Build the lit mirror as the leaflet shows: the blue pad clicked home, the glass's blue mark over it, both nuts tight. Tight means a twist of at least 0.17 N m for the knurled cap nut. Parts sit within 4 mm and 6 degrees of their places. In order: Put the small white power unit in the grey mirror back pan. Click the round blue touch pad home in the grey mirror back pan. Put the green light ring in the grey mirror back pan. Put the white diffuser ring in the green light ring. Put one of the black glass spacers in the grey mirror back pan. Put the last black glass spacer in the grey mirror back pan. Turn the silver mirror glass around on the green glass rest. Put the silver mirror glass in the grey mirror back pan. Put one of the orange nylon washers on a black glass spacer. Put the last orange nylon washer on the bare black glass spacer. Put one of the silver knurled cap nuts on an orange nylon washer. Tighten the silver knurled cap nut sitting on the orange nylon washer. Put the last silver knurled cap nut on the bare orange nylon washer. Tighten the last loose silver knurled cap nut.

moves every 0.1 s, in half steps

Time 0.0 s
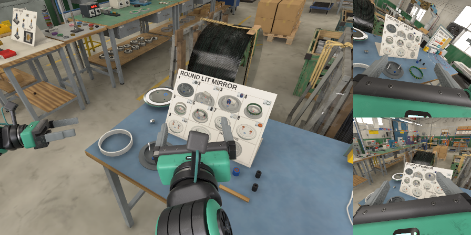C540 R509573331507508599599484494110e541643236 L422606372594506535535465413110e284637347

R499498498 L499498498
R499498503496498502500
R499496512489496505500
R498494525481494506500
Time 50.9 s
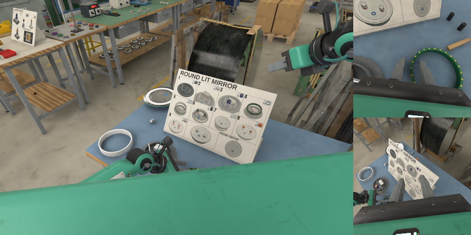C540 R571570386472563572593500537036e651555282 L511665375573560532540500408034e402627293

hold
hold
hold
L497498497500500500466
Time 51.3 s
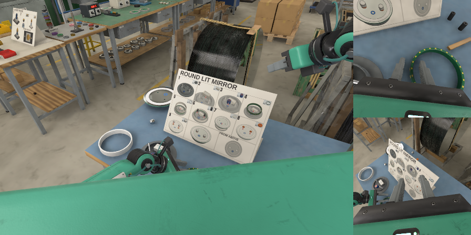C540 R571570386472563572593500537036e651555282 L511666375573560532540500408034e403627293

hold
hold
hold
L499492498
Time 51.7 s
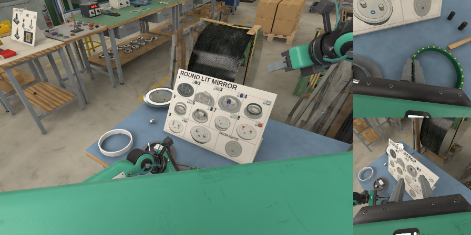C540 R571570386472563572593500537036e651555282 L511666375573560532540500408005e403627293

L499470498
L498442501
L494416505
L484404514
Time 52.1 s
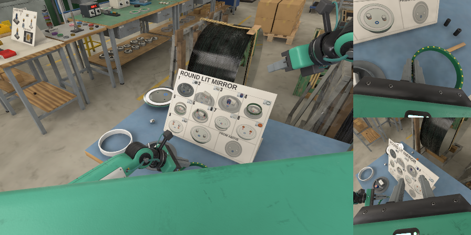C540 R571570386472563572593500537036e651555282 L510656376573560532540500408005e401624295

L468408532
L452424550
L437446564
L430466569
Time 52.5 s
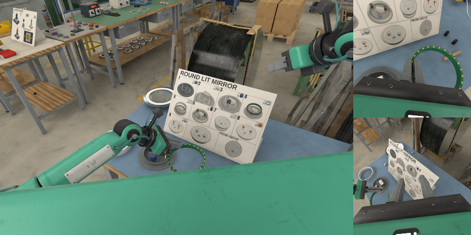C540 R571570386472563572593500537036e651555282 L503641383573561532540500408005e395617301

L426482573
L425492576
L423502577
L426514570
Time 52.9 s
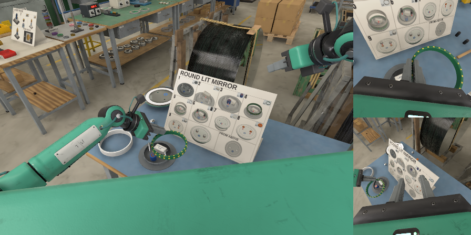C540 R571570386472563572593500537036e651555282 L486639401573560531539500408005e393611306

L438528561
L453542546
L467554528
L481560515
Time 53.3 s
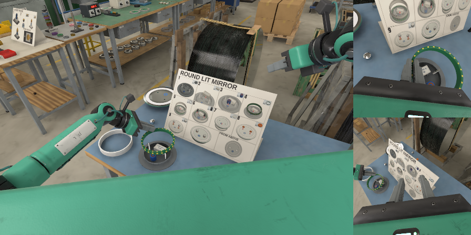C540 R571570386472563572593500537036e651555282 L476647412573560531539500408005e397610309

L491558504
L497546499
L498524496
L498506496
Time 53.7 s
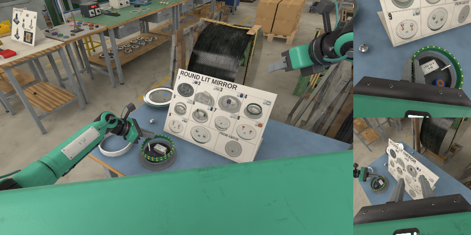C540 R571570386472563572593500537036e651555282 L475657413573560532540500408005e400612309

hold
hold
L498498496
L496502495
L492504493
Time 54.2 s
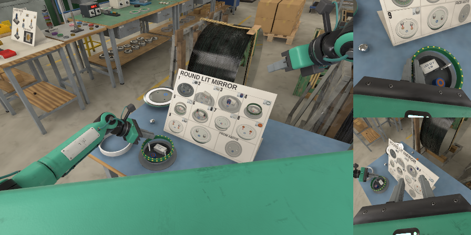C540 R571570386472563572593500537036e651555282 L475657413573560532540500408005e400612308

L492506493
L496508495
L498510496
L499510498
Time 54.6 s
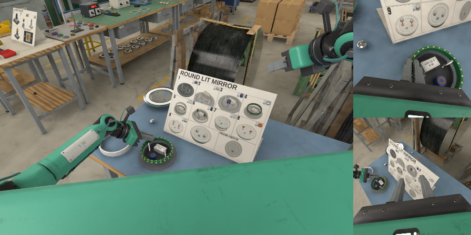C540 R571570386472563572593500537036e651555282 L474660412573560532540500408005e400613308

L499510498
L498508496
L498508496
L498510496
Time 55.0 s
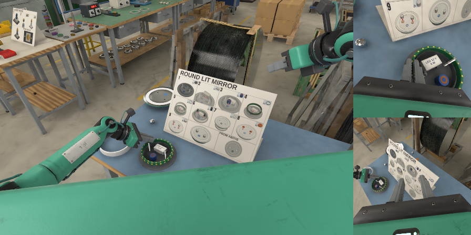C540 R571570386472563572593500537036e651555282 L474662412573560532540500408005e401614307

L499510498
hold
hold
hold
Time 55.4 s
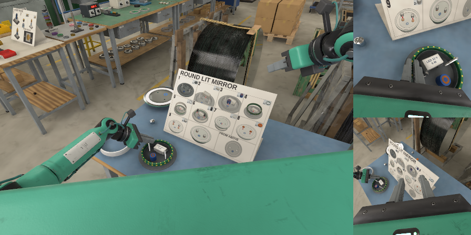C540 R571570386472563572593500537036e651555282 L474664412573560532540500408005e402614308

L498498496500500500515
L498498496500500500510
L499498498
hold
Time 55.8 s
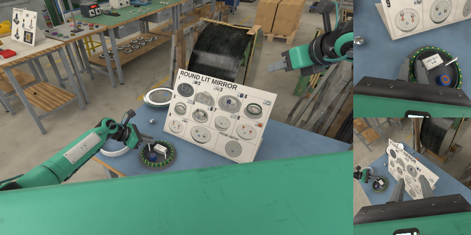C540 R571570386472563572593500537036e651555282 L474664412573561532540500408015e402614308

L499494498
L498474496e500500500
L497450497e490494502
L494426496500498500500e473484503
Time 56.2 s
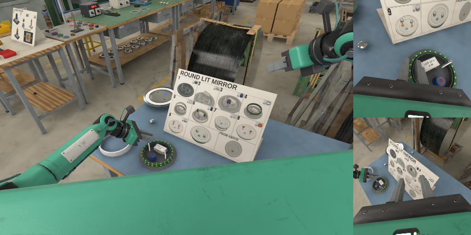C540 R571570386472563572593500537036e651555282 L474657412573560532540500408015e401614307

L486412493500496500518
L461416482502488499500
L436434470501480497500
L416462459501474497500
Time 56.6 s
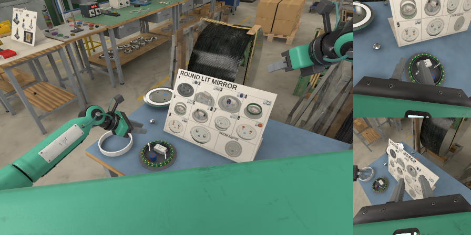C540 R571570386472563572593500537036e651555282 L465642408569560540550500413033e387610303

L408484456501472497500
L406508457503470497500
L413528463503470497500
L437556478501474497500
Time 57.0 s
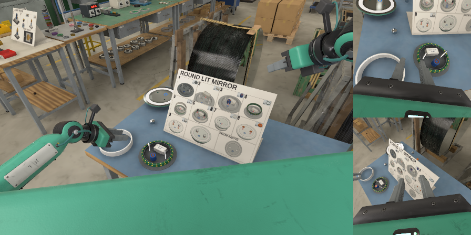C540 R571570386472563572593500537036e651555281 L446645400560558555567500426033e372612287

L464576494501482497500
L492572506502490499500
L504550509
L504524505
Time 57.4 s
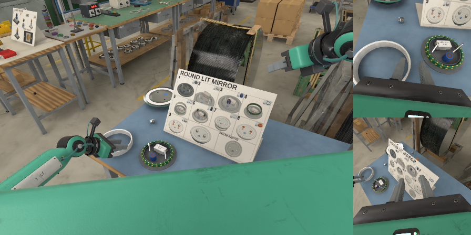C540 R571570386472563572593500536036e651555282 L445657401557557559572500430033e375617284

L502508499
hold
hold
hold
L498502501
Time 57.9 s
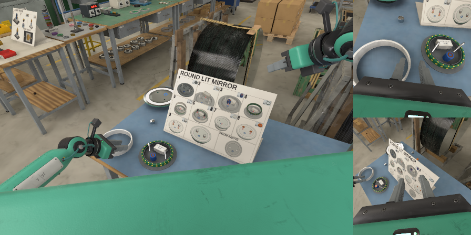C540 R571570386472563572593500537036e651555282 L445659401557557559572500430033e375617284

L499506503
L501510502
L501508502
L501508502
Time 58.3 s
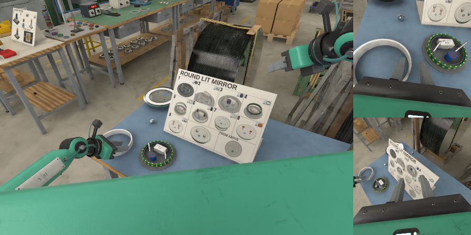C540 R571570386472563572593500537036e651555282 L445661402557558559572500430033e376618284

L502508504
L502510504
L503508501
L503508501
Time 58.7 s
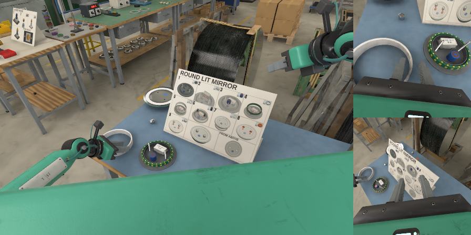C540 R571570386472563572593500537036e651555282 L446662403557557559572500430033e378618285

L503510501
L500508500
hold
L499500498
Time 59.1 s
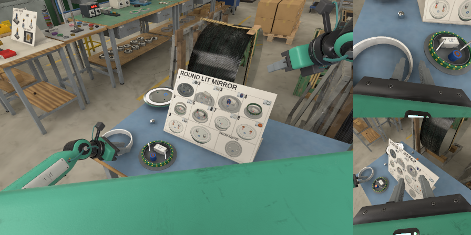C540 R571570386472563572593500537036e651555282 L446665404557557559572500430033e379619286

L499498498
hold
L499496498500500500468
L499498498
hold
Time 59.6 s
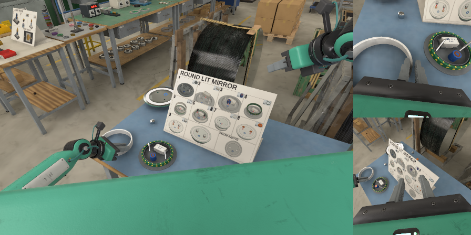C540 R571570386472563572593500537036e651555282 L446664404557558559572500430013e379619286

hold
hold
hold
L499486498
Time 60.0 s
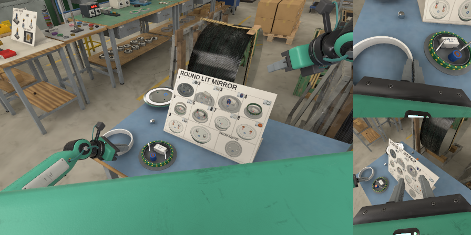C540 R571570386472563572593500537036e651555282 L446664404557558559572500430004e379619286

L499462498
L502430499
L508404494
L528396485500504500500
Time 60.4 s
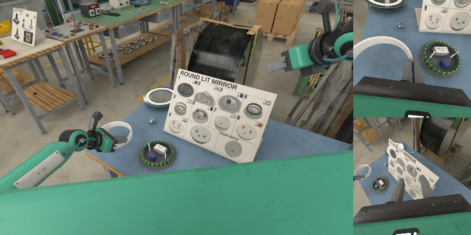C540 R571570386472563572593500537036e651555282 L448649403557558559572500430004e375615286

L556408473500510500500
L582430463500514500500
L598454454500518500500
L604476449499518498500
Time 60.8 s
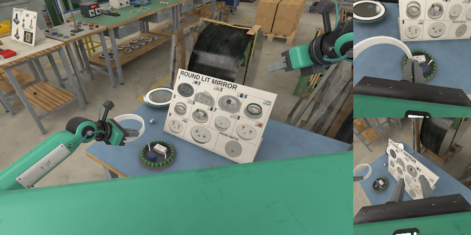C540 R571570386472563572593500537036e651555282 L462638397562558553565500424004e376613290

L606492448501518497500
L602506449502518499500
L593522454500516500500
L572540461500514500500
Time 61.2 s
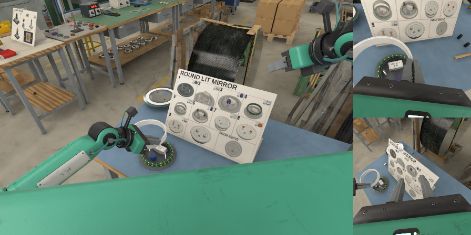C540 R571570386472563572593500537036e651555282 L483639387568558545555500417004e384618292

L549558471500510500500
L526564484
L509560491
L500546496
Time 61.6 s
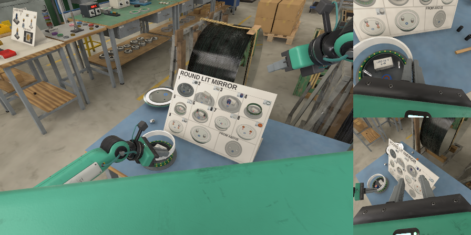C540 R571570386472563572593500537036e651555282 L491653383570558542552500414004e389622290

L497522497
hold
hold
L497500499
L497504497
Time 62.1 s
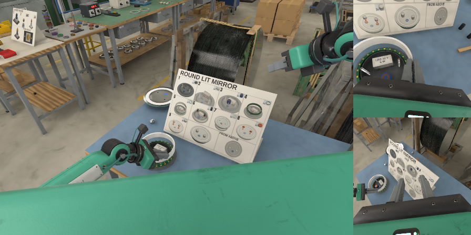C540 R571570386472563572593500537036e651555282 L491655383570558542552500414004e389623290

L497508497
L496510495
L498510496
L498510496
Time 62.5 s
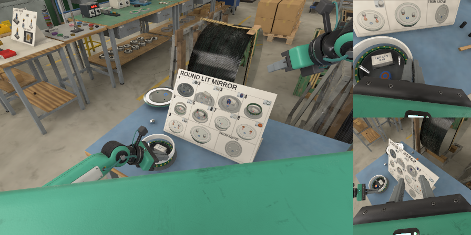C540 R571570386472563572593500537036e651555282 L490657383570558542552500414004e390623289

L499508498
L499508498
L499510498
L498510496
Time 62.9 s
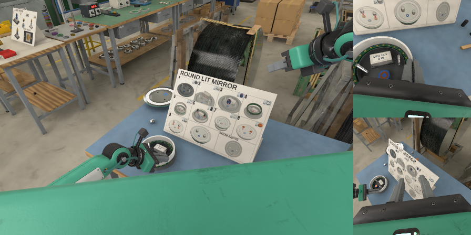C540 R571570386472563572593500537036e651555282 L491659383570558542552500414004e390624289

L497510497
L497508499
L499510498
L499510498
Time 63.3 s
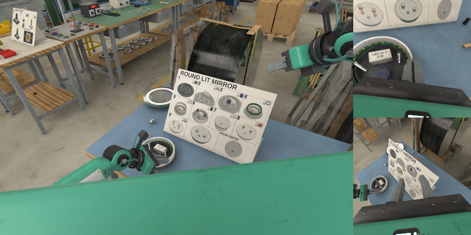C540 R571570386472563572593500537036e651555282 L490662383570558542552500414004e391624288

L498508496
hold
L499500498
hold
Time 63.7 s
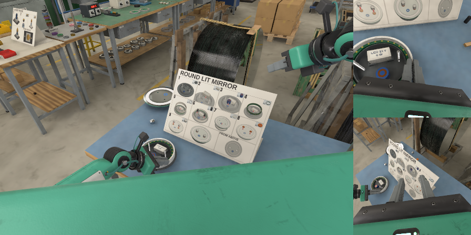C540 R571570386472563572593500537036e651555282 L490663383570558542552500414004e391625288

hold
R490518487497498499510 L499498498500502500515
R480542474495498498500 L499494498500502500509
R470566459491496495500 L497472499
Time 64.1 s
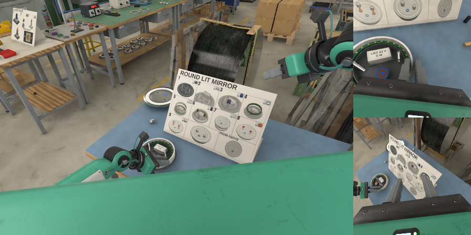C540 R569576383472565570593500538046e651555281 L491663383570558542551500414013e391624288

R464580450489494494500 L497446497
R464588448489494494500 L484422490500498500500
R468594449489494496500 L469412481
R475596450491494495500 L443424466498498501500
